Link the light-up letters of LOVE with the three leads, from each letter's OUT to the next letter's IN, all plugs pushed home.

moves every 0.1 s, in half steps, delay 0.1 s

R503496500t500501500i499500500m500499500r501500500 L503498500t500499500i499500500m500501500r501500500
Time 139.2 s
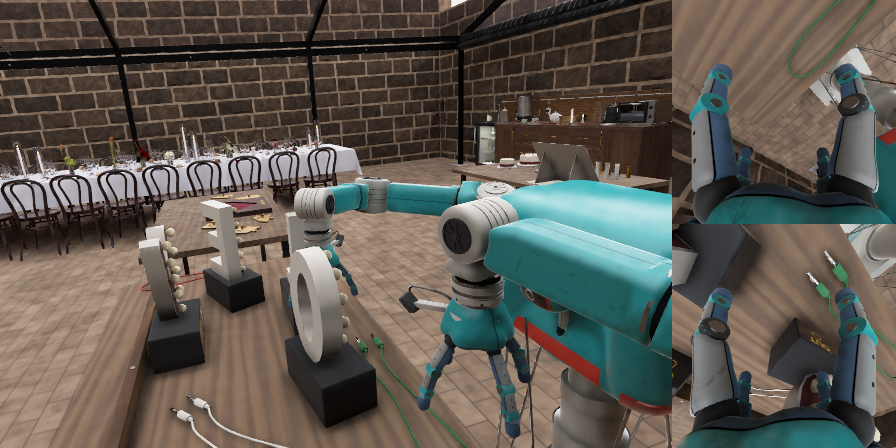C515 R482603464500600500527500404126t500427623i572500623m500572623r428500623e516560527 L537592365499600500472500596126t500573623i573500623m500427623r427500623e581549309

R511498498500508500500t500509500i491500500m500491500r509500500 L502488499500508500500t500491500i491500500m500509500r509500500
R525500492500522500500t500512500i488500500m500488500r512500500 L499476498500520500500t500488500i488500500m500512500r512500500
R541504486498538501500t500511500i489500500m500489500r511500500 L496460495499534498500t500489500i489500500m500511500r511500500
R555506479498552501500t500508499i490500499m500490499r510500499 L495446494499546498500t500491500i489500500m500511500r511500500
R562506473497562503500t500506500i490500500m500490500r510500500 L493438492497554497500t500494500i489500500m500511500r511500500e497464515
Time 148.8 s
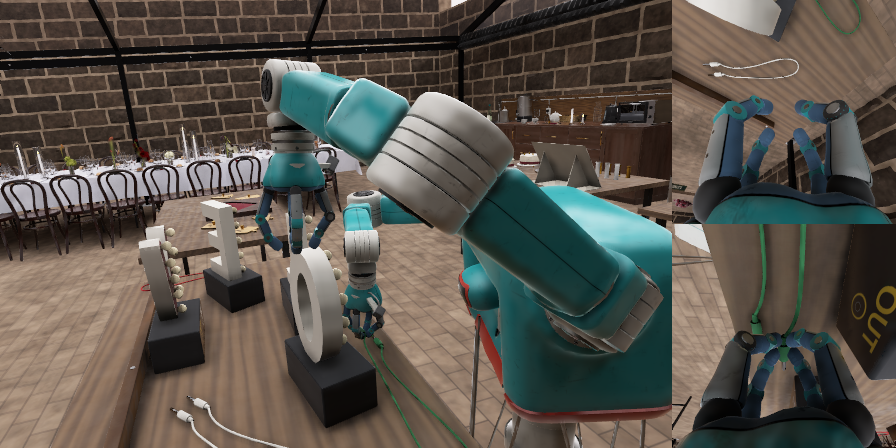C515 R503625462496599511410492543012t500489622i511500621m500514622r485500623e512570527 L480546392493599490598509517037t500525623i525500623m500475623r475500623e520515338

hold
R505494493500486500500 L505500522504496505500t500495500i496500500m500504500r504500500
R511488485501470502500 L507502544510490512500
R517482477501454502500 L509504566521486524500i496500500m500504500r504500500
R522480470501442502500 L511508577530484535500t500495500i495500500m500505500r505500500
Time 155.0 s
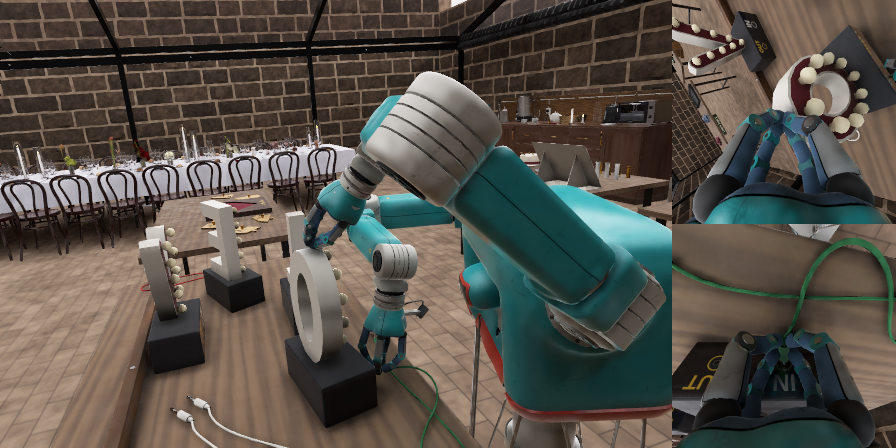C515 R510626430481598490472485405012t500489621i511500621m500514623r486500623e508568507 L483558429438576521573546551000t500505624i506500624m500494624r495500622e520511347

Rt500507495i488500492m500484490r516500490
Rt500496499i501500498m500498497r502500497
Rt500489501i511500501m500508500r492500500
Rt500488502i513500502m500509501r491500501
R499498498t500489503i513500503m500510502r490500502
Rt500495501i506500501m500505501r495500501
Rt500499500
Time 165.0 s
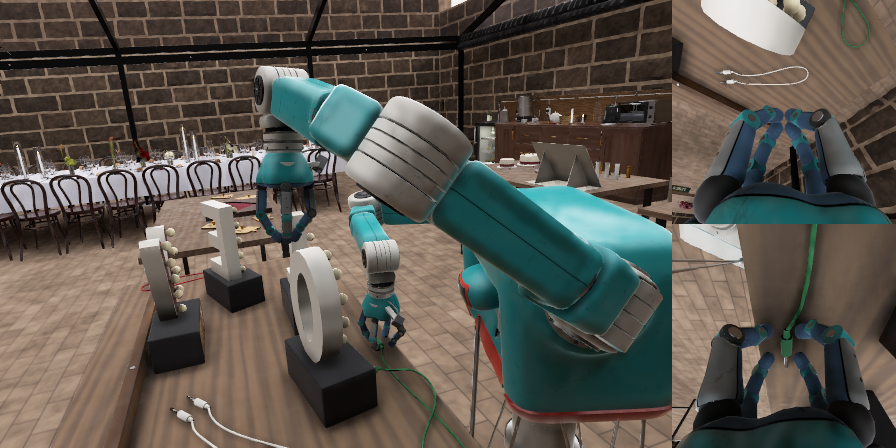C515 R513633464496599511411492544037t500475623i525500623m500526623r474500623e513572530 L476547404493599490598508517008t500511623i510500623m500489623r489500623e516515350

hold
Ri501500501
hold
Rt500498501
Ri502500501
R501504502503500500500t500502501i498500501m500496500r504500500
Rt500503501i497500501m500495500r505500500
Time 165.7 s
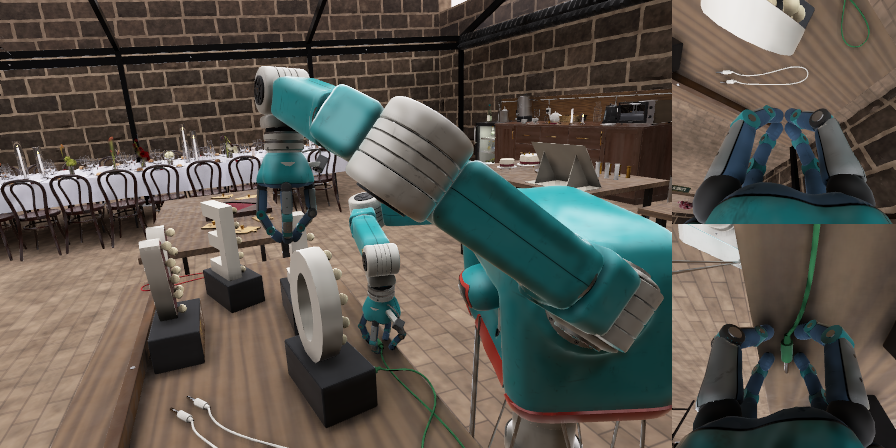C515 R513634464496599511411492544036t500476622i524500622m500526623r474500623e513573530 L476547404493599490598508517008t500511623i510500623m500489623r489500623e516515350

Rt500504501m500495500r505500500
R500504503t500505500i496500500m500495500r505500500
Rt500505500i495500500m500495500r505500500
Rt500505500i495500500m500495500r505500500
Rt500505500i496500500m500495500r505500500
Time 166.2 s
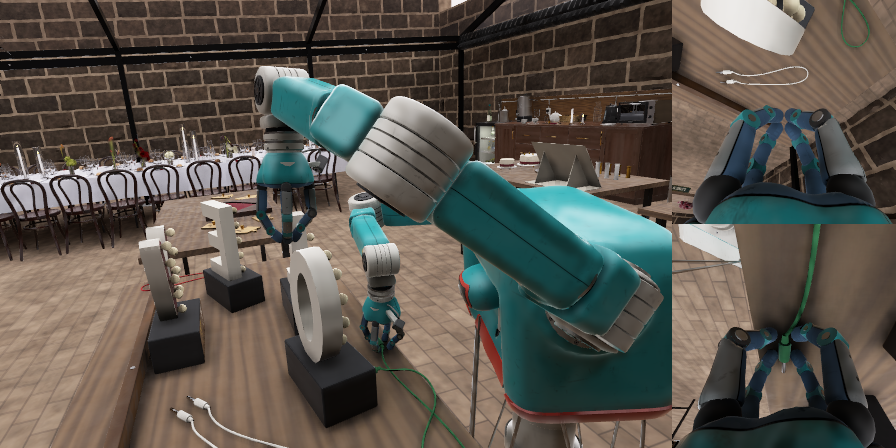C515 R513634464497599511411492544024t500482623i519500623m500519623r481500623e513572530 L476547404493599490598508517008t500511623i510500623m500489623r489500623e516515350

Rt500505500i496500500m500495500r505500500
Rt500504500i496500500m500500499r500500499
Rt500504500i496500500m500500499r500500499
Rt500499500i496500500
Rt500500499i499500500m500497499r503500499
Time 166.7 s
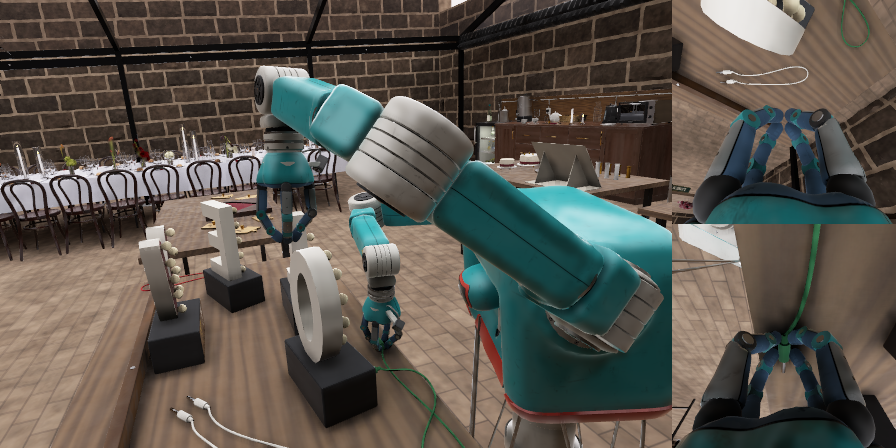C515 R513634464496599512411492544017t500487623i514500623m500518623r483500623e513572530 L476547403493599490598508517008t500511623i510500623m500489623r489500623e516515350

Rt500506497i491500495m500488495r512500495
Rt500513493i483500489m500479489r521500489
Rt500516491i478500486m500475485r525500485
hold
Rm500477486r523500486
hold
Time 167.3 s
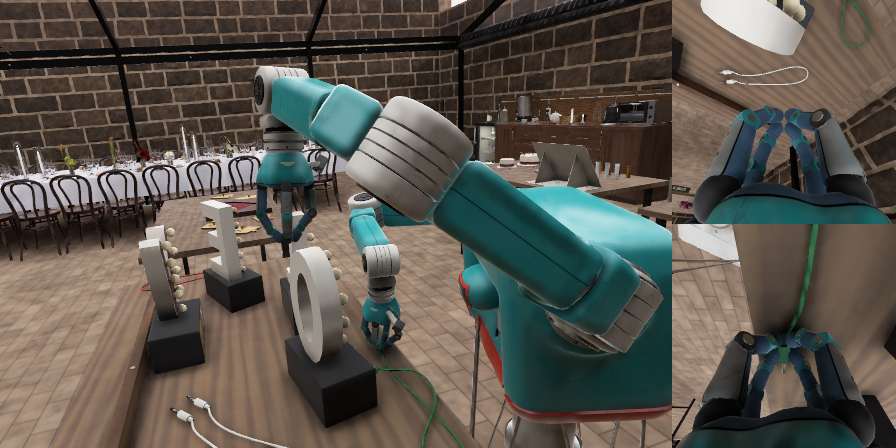C515 R513635464496599512411491544012t500489622i511500621m500515622r485500622e513573529 L476547404493599490598508517008t500511623i510500623m500489623r489500623e516515350

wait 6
R501498502
R501492502
R501482502
R500470500t500509495i487500493m500484492r516500492
R502464499
R502464499
